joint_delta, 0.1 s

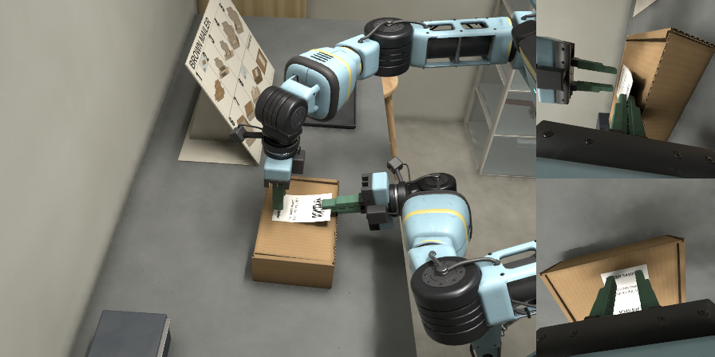R joints 113 7 -86 58 85 -91 59, 614 -43 98, 0 -1 -100, -13 -99 1, 30. L joints 99 12 -108 113 -8 -95 15, 517 -30 86, 95 -14 -27, -26 2 -96, 0. Torso joints 399. Base. Camera 638 799 901, 0 -74 -67, -100 0 1

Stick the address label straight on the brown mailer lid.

R489499497499492511497500 L501501501502501500500514 B500500500
